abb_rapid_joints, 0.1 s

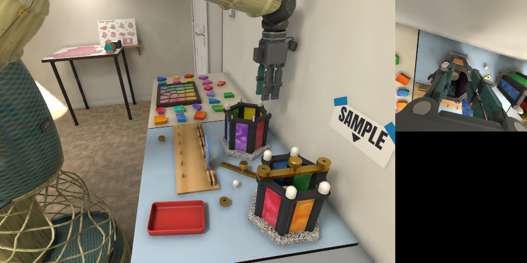R joints 127 8 36 64 -34 -75 28, 923 -70 209, 0 -1 -100, 0 -100 1, 36. Torso joints 501. Camera 651 -689 480, 7 84 -53, 99 -11 -5
MoveAbsJ [127.5,8.0,35.5,63.8,-33.7,-74.7,28.2], vmax, fine, tool0;
g_MoveTo 35.5;
Set_torso [501.2];

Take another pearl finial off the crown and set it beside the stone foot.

MoveAbsJ [127.1,6.0,35.9,62.4,-32.7,-75.0,29.1], vmax, fine, tool0;
